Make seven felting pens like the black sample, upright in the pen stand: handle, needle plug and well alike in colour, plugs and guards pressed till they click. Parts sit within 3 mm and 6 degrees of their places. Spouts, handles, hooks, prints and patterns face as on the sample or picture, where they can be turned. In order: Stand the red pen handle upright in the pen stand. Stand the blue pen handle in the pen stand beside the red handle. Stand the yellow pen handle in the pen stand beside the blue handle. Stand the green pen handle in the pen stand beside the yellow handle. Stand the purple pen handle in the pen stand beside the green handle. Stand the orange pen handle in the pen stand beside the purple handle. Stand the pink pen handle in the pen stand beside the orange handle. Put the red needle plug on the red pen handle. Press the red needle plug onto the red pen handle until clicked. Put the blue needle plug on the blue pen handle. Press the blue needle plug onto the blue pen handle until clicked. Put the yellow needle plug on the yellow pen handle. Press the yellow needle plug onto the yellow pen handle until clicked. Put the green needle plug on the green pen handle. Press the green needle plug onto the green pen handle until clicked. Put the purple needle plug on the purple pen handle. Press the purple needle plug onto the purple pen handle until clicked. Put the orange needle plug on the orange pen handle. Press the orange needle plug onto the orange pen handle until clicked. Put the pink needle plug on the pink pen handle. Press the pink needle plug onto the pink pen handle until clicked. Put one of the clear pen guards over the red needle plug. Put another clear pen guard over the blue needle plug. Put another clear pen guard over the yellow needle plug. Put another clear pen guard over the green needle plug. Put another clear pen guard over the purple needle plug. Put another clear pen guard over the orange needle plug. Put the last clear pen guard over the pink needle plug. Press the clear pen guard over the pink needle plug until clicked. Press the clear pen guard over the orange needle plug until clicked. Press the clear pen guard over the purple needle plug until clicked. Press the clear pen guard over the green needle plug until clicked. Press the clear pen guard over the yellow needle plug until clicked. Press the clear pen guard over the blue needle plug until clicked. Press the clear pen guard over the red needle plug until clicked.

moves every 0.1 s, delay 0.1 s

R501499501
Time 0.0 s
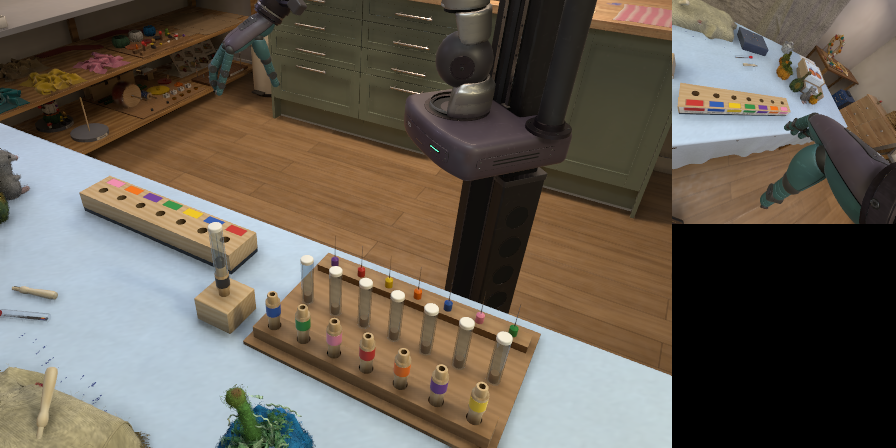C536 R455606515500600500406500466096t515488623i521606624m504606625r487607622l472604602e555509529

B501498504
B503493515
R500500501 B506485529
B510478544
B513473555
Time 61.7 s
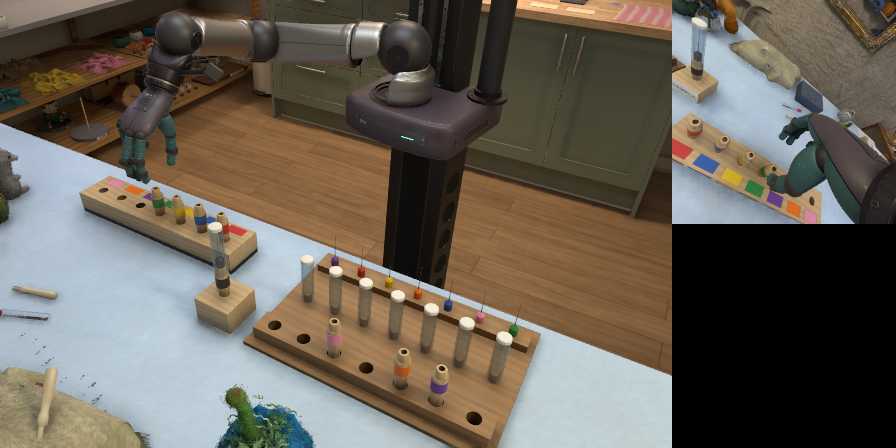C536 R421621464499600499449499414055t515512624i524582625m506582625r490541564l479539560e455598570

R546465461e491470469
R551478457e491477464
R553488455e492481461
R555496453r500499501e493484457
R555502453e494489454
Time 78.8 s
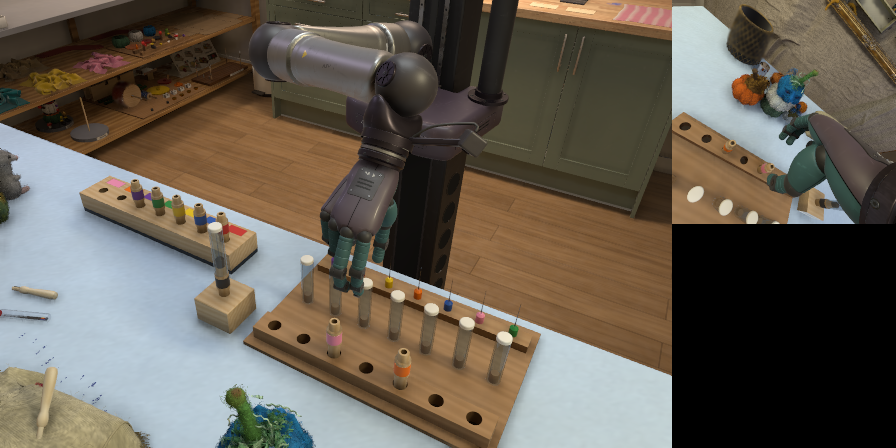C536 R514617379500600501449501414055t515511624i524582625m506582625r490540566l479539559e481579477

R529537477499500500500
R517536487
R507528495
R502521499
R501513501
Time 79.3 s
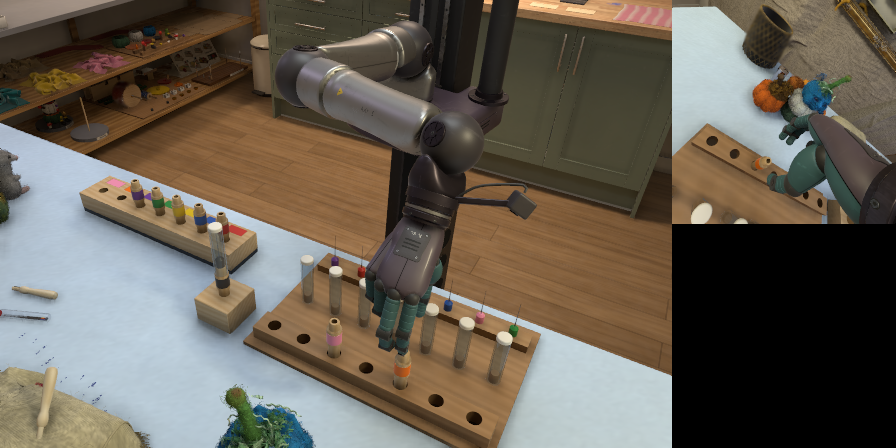C536 R524631371500600501449501414055t515511624i524582625m506582625r490540566l479539559e487585470

R500509501
hold
hold
hold
R500499502
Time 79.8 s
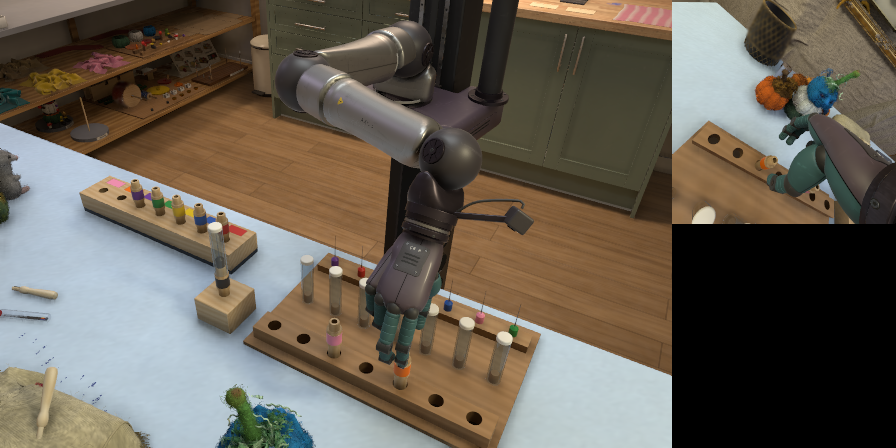C536 R524634371500600501449500414055t515511624i524582625m506582625r490540566l479539559e487586470

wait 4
R499499503
R498499503
hold
hold
hold
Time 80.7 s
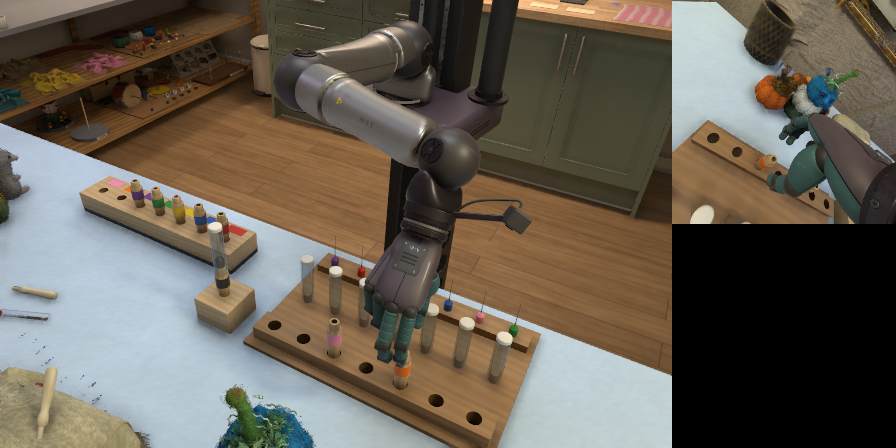C536 R523634371500600501449500414055t515511624i524582625m506582625r490540566l479539559e486586471

R500505502t500505500i500495500m500495500
R500512502e499509500
R499522502t500505500i500495500m500495500e499515499
R499527502t499504500i500495500m500495500e499517499
R499527502t499504500i500495500m500495500e498515501
R499525502t500504500i500495500m500495500e499514500
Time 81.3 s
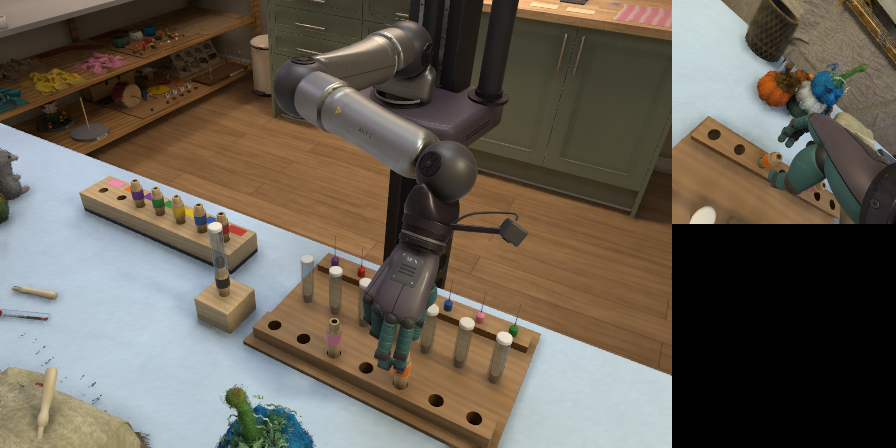C536 R523641371500600501449501414042t515518624i524575625m506575625r490540566l479539559e486591471

R500519502t500504500i500495500m500495500
R500513502t500504500i500496500m500495500
R500507501t500504500i500496500m500495500
Rt500505500i500496500m500495500
Rt500505500i500496500m500495500
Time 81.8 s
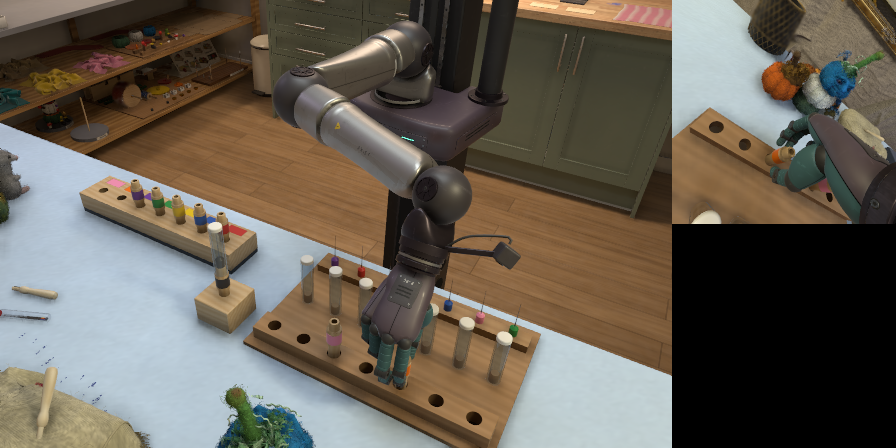C536 R523648371500600501449500414030t515523624i524568625m506567625r490540566l479539559e486593471

Rt500505500i500496500m500495500
R500499502t500505500i500495500m500495500
Rt500505500i500495500m500495500
R500495502t499500500i500495500m500499500
R500490502t500504499i499499500m500498499
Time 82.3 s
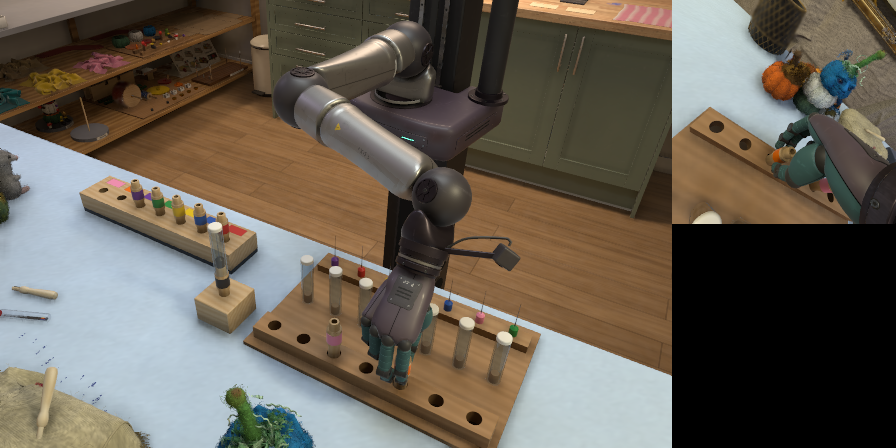C536 R523648371500600501449500414017t515529625i524562626m506560626r490540566l479539559e486593471

R500482501t501511497i499497499m500496498r500501499l500501499
R500474501t502517495i499495498m500493497r500500497l501500497
R498465502t501513496m500494497l501501497e500487501
R496457505t501512497i499493498m499493497r500500497
R488448512t501512497r500500497l501500498
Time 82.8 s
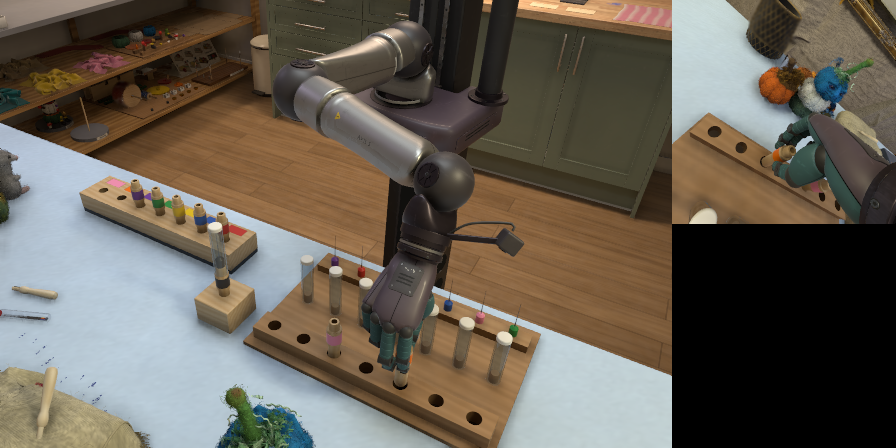C536 R523639371500600501449500414015t515531624i524562626m507560625r490540563l479539557e485588471

R479444520t501513497r500500497l500500498e483474518
R468448530t501513496r500500497l500500498e473477528
R458456537t501514496i498492497r500500497l500500498e466482536
R452468543m500493497l500501498e461487544
R448477546500500500500t501515495i498491497r500501498l500501498e460491549
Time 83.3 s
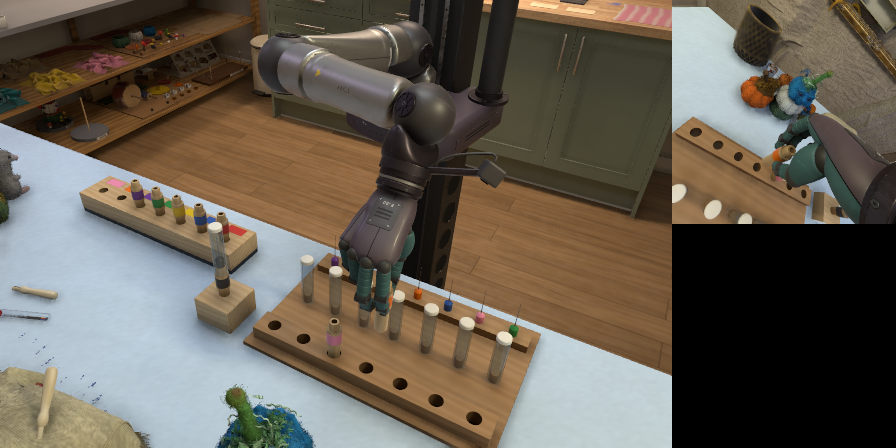C536 R511619381500600500449500414014t515531624i524561625m506559625r491540559l479540554e474579483

R446486548t502517495m500492497l500501498e461497552
R445492549e463501555
R445496549i498490497r499501499l500501499e466505557
R445499549t501516495e470507558
R445499549e474508559
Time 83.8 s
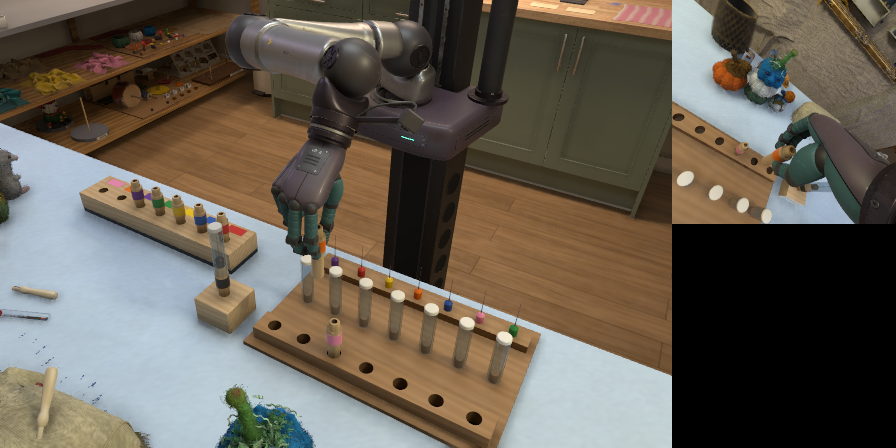C536 R489615400500600500449500414014t516531624i524562626m506559625r490541557l478541551e459579505

R445500550r500502499e478509559
R445500550e482509559
R445500549e485511561
R444500549e489513559
R445500549e493512556
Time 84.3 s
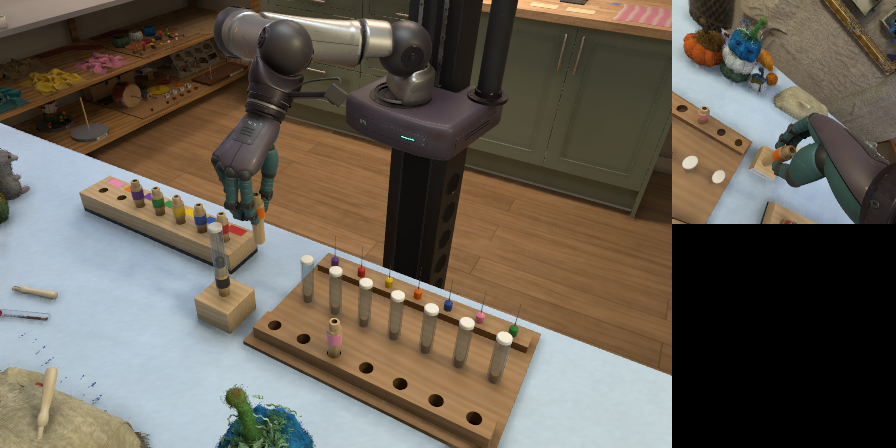C536 R468615418500600500449500414014t516531624i524562626m506559625r490543556l478542551e452582525

R445500549500500501500e496513555
R445500549e499513552
R445500549e502512550
R445500548e504512547
R446500549e505514541
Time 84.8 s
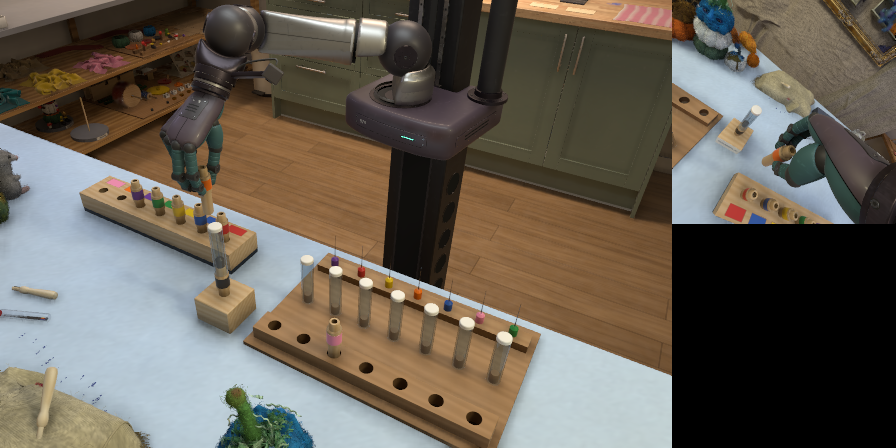C536 R445615438499600500449499414014t516531624i524562626m506559625r490543556l478542551e450588548

R446500548e506512537
R446500549e507514535
R445500548
R446502549e507512527
R446504548e507511524
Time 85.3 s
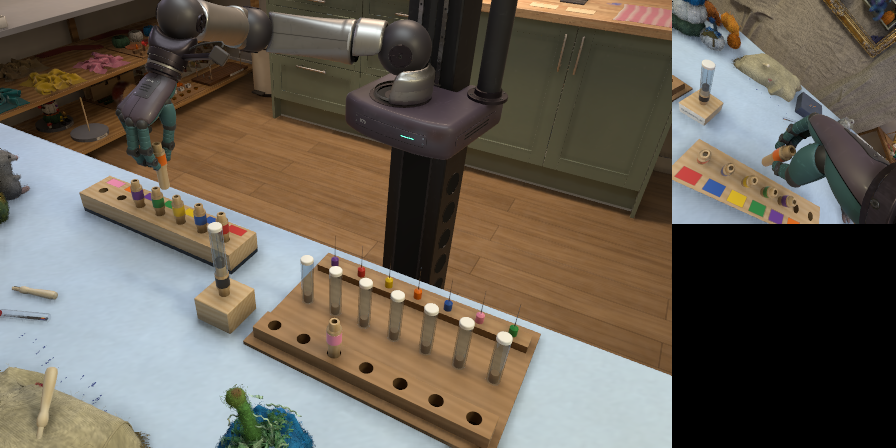C536 R420615459499600500449499414014t516531624i524562626m506559625r490543556l478542551e453594567

R447509548500500501500e507514520
R448514547t500516495m500493497e506515516
R452524543
R459534537
R472538526
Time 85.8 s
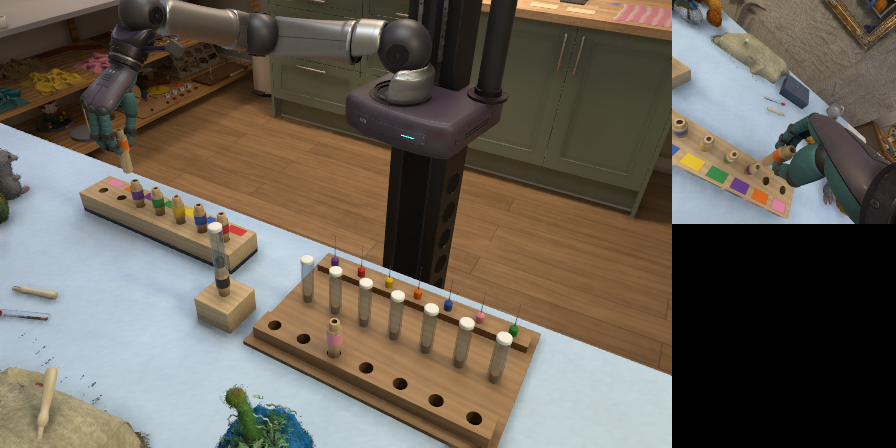C536 R398621478499600500449499414014t515531624i524561626m506559625r490543556l478542551e456600574

R484536516e504523505
R493529507e503518503
R498522503e502515501
R500514501
R501508500
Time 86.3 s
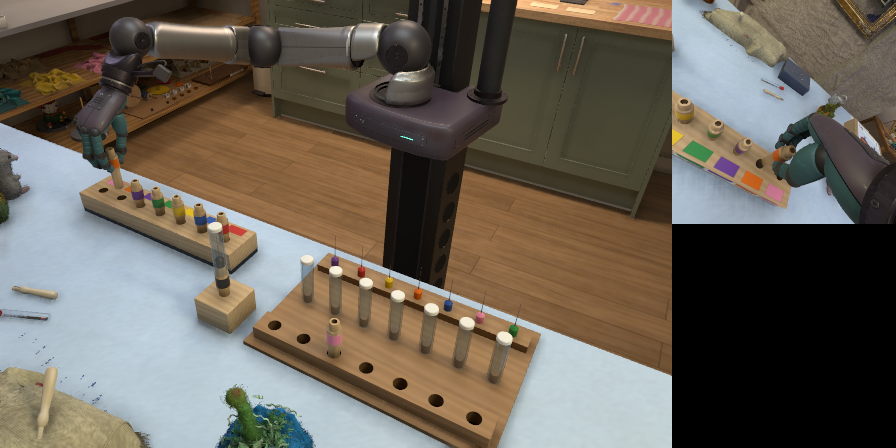C536 R391634484499600500449499414014t515531624i524561626m506559625r490543556l478542551e457606575

R502504500
hold
hold
hold
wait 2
R502499499
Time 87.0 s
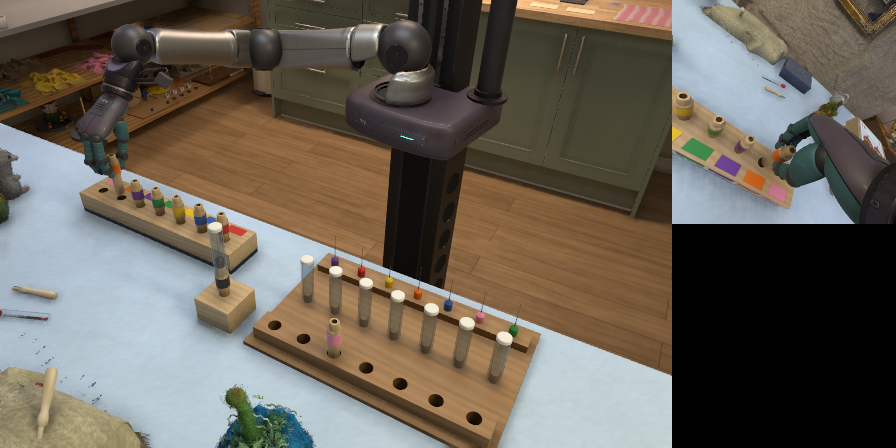C536 R391636484498600500449499414014t515531624i524561626m506559625r490543556l478542551e457608575

R503499499
hold
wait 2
R501502500
R501505500499500499500
R501507500
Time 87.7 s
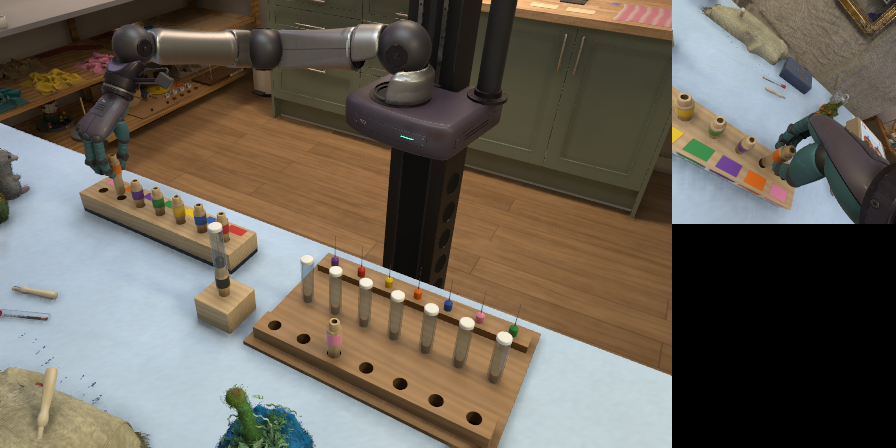C536 R392637483498600500449499414014t515531624i524561626m506559625r490543556l478542551e458608575

R501506500
R501505500
R501505500
R501505500
R501504500
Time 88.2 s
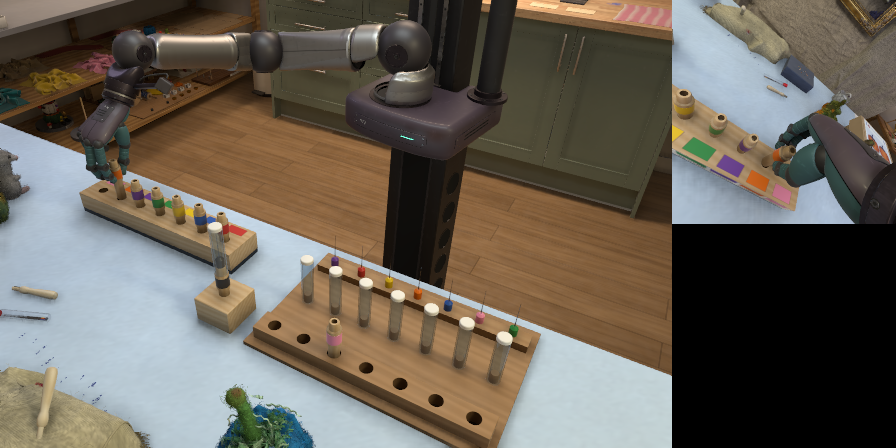C536 R392640483499600499449499414014t515531624i524561626m506559625r490543556l478542551e458609575

hold
hold
hold
R502505500
R502510500
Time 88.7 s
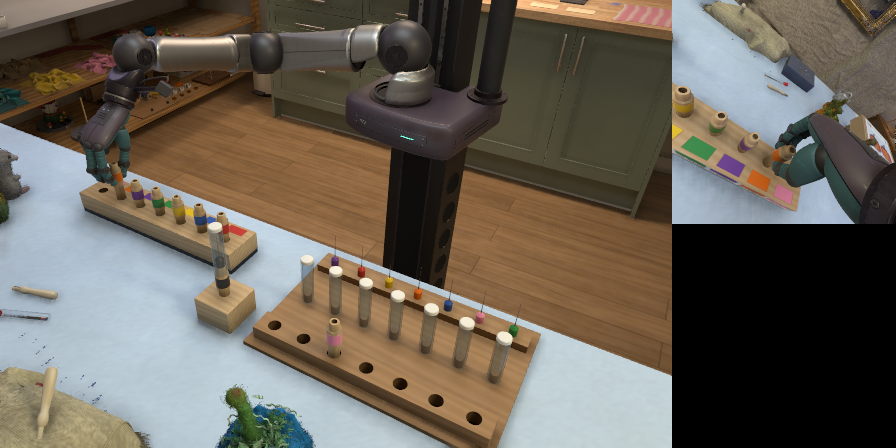C536 R391641483499600499449499414014t515531624i524561626m506559625r490543556l478542551e458610575

R502514500e502510500
R501515500e502512499
R501512500
R501508500
R502504500
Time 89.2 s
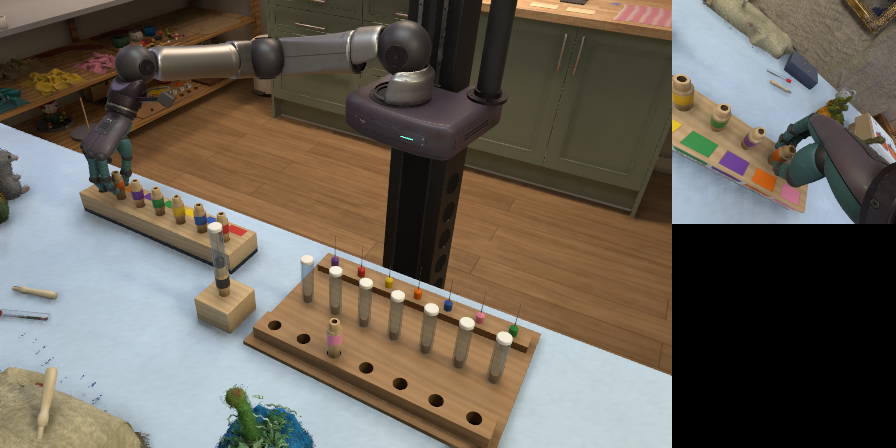C536 R391646483499600499449499414014t515531624i524561626m506559625r490543556l478542551e459613575

hold
hold
Rt500508498i499495498m500496499
R502500500t501500500i500500501m500499500
Rt500498500i500502500m500502500
Rt500496500i500504500m500504500
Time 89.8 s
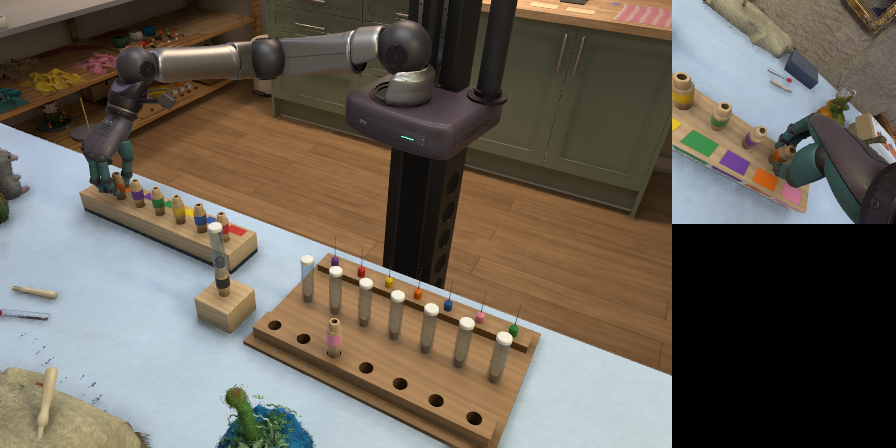C536 R391647483499600499449499414016t515530625i524562626m506560626r490543556l478542551e459613576

R502499500t500491500i500510499m500513500r500499502l500499501
R501497500t500481499i500519499m500524499r500500504l501497503
R501490500t501485500i500516500m500518500r500499505l501498505
R502482499t500491500i500509500m500509500r500497505l500499503
R506468496t500498500r500497504l500500502e496484498
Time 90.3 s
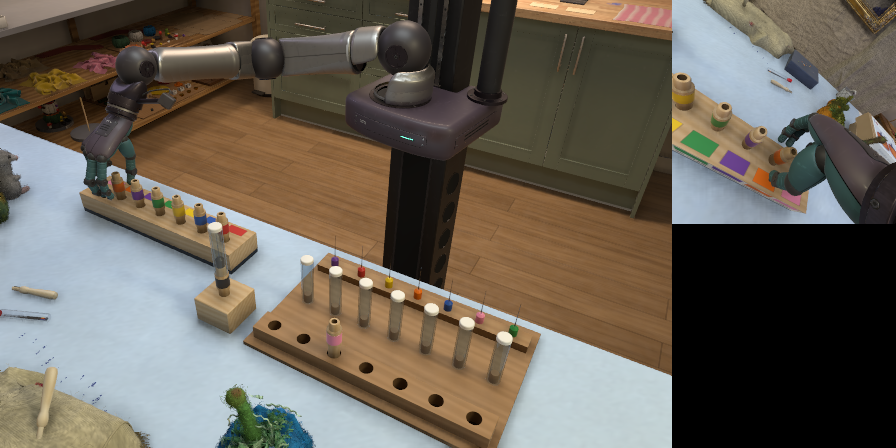C536 R391646483500600499449499414054t515512624i524581625m506582625r490542560l479539555e458612575

R511456492r500498503l500500502e495478497
R520448484r500500502e493474493
R529448475r500500502e493470492
R538454466l501500502e493472489
R544462461r500500502e492475484
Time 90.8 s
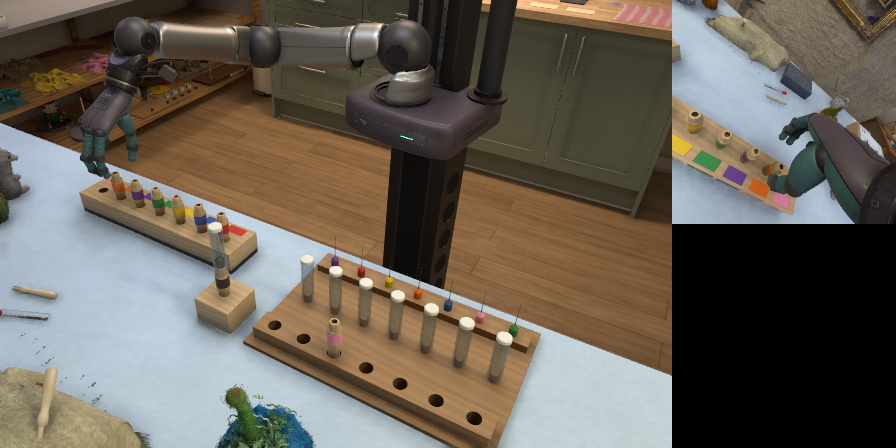C536 R398628477499600499449499414055t515512624i524581625m506582626r490540565l478539557e456602573

R549471457e493481483
R551479455l500500501e491483479
R553485454e492486476
R554490453e492486472
R554493452e492486468
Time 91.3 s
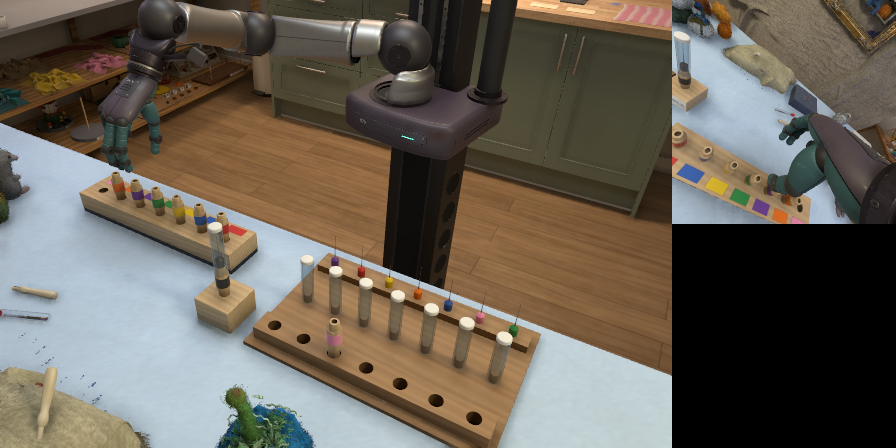C536 R418618459499600499449499414055t515512624i524581625m506582626r490540566l479539559e453594564

R554494452e493486465
R554494453e493486461
R554494453e495485457
R554494453500500500500e496486455
R554496453e498487451
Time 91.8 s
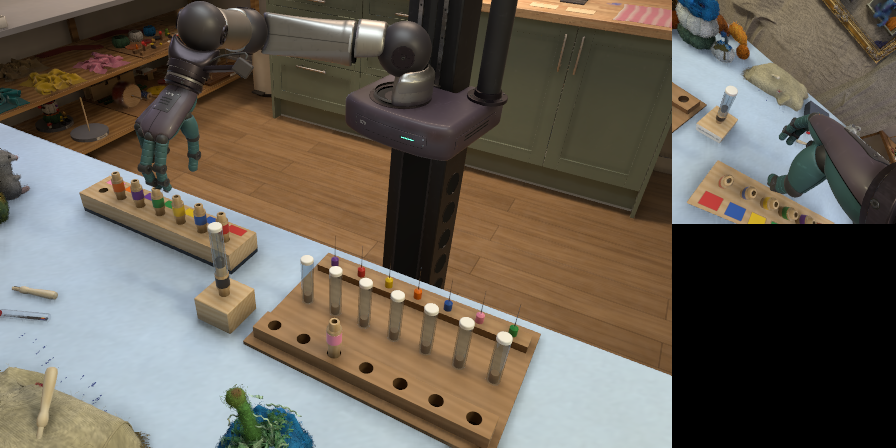C536 R437615442499600499449499414055t515512624i524581625m506582626r490540566l479539559e451590552

R554495453e501485448
R554495453e504485446
R554494453500500500500e507486444
R554494453e510487443
R553494453e514488441
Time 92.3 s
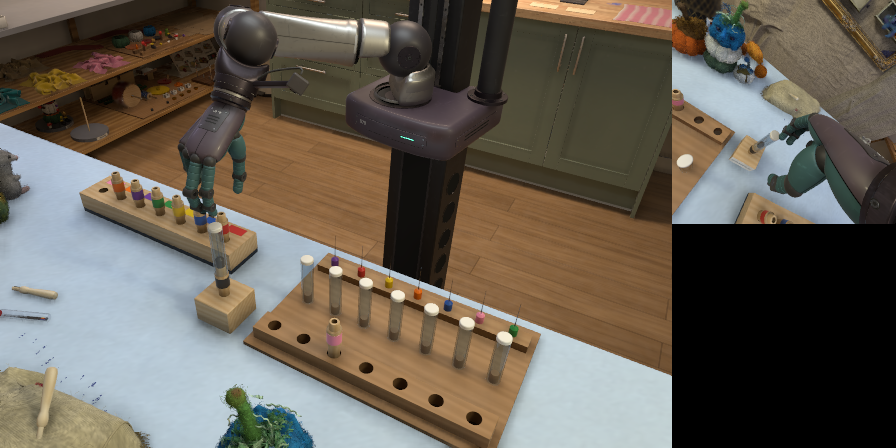C536 R462614420500600500449500414055t515512624i524581625m506582626r490540566l479539559e452582526

R553496453e517489442
R553498453500500500500e521491441
R553501453e524493442
R553507454e527498443
R551515456e528502447
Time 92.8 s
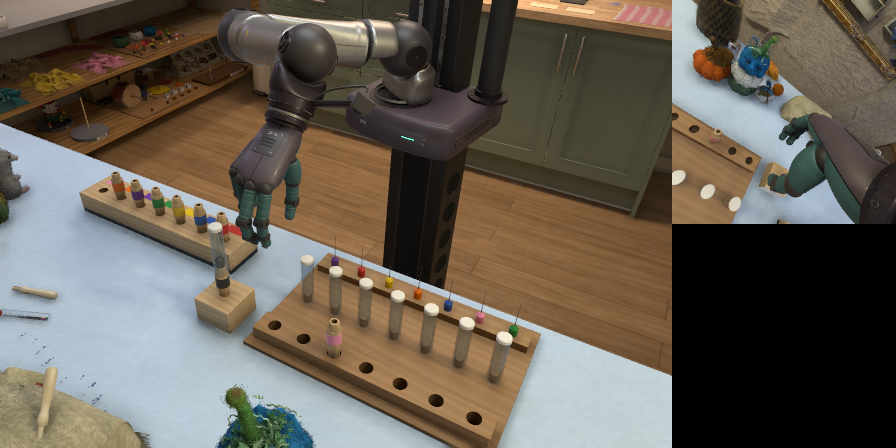C536 R483613400500600500449500414055t515512624i524581625m506582626r490540566l479539559e461579502

R545526461e526509454
R537536468e521516464
R525540479e514520475
R514538489
R506529497
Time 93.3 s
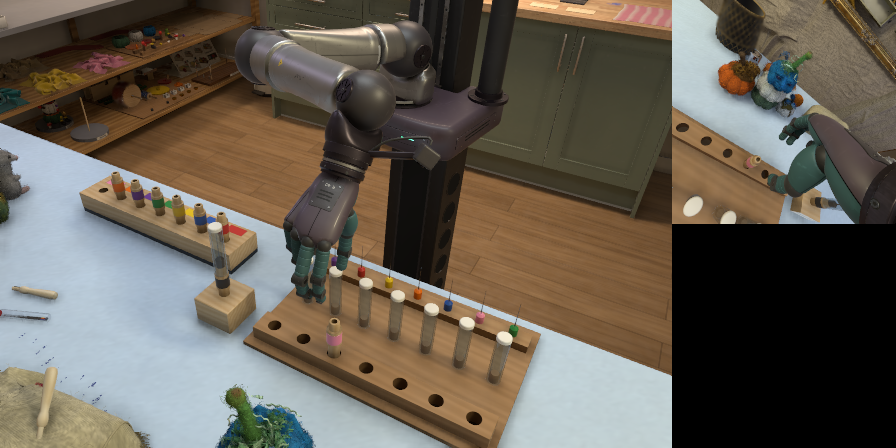C536 R499625386499600500449500414055t515512624i524581625m506582626r490540566l479539559e469584488

R502521500
R500514501
R500509502
R500505502
hold
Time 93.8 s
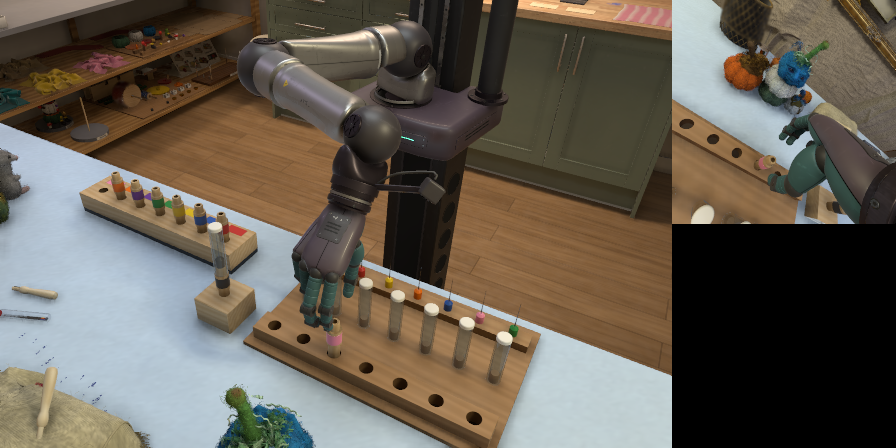C536 R500633385500600500449500414055t515512624i524581625m506582626r490540566l479539559e469587488

hold
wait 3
R498498502
hold
hold
R499499502
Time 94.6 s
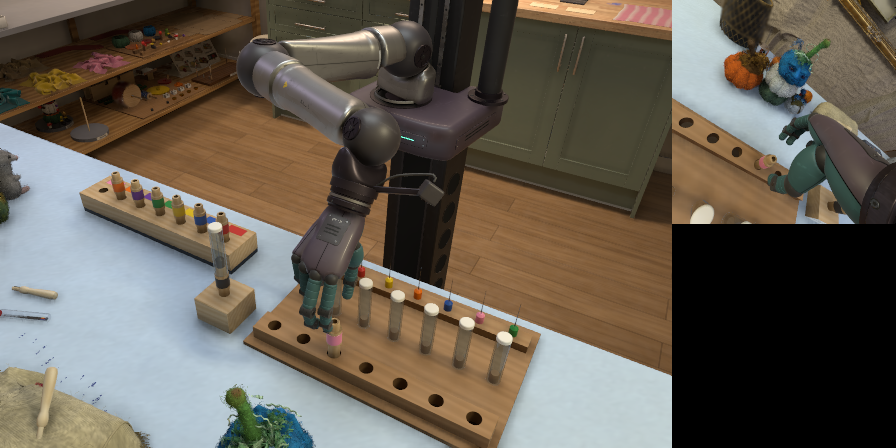C536 R500634385500600500449500414055t515512624i524581625m506582626r490540566l479539559e468587488

hold
hold
R500506502t500505500i500495500m500495500
R500513501e499510500
R501522501t500505500i500495500m500495500e500515498
R501527501t500504500i500495500m500495500
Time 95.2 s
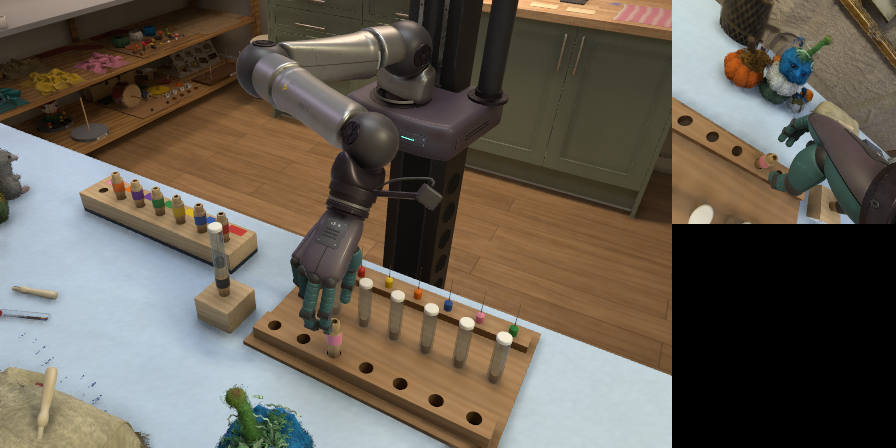C536 R500637385500600500449500414046t515516624i524577625m506577626r490540566l479539559e468589488

R501528501t500504500i500495500m500495500
R500525501t500504500i500495500m500495500
R500519502t500504500i500495500m500495500
R500513502t500504500i500495500m500495500
R500507502t500504500i500495500m500495500
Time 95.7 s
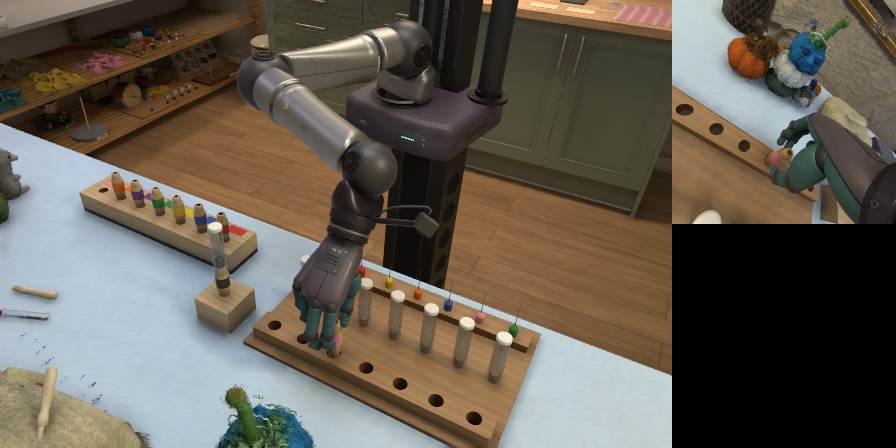C536 R500647385500600500449500414034t515521624i524570625m506570626r490540566l479539559e468593488

Rt500504500i500495500m500495500
Rt500504500i500495500m500495500
Rt500504500i500495500m500495500
Rt500504500i500495500m500494500
Rt500504500i500495500m500494500
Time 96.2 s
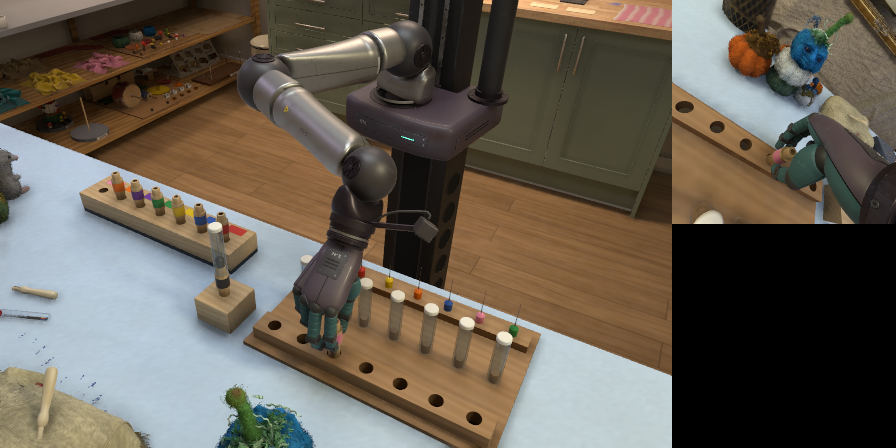C536 R500648385500600500449500414019t515527624i524561626m506561626r490540566l479539559e468594488

R500495501t500499500i500494500m500494500
R500490501t500504499i500498499m500498499e500501500
R500482501t501512497i499497498m500496497r500501498l500500499
R500475502t502519495i498495498m500495497r500500497l501500497
R498465503t502519494i498493497m500493496r500500497
